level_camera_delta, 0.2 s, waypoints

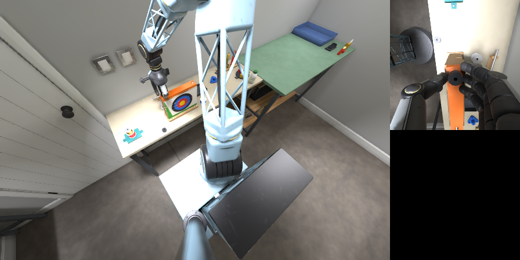R -203 604 613, 0 100 0, -50 0 87, 31, tips 0 -27 176, 30 20 177, 0 27 178, -30 22 177. Base. Camera 864, 0 87 49, 100 0 0

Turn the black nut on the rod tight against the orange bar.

R500500500500549500485t500504499i500500500m500493498r500500500 B500500500
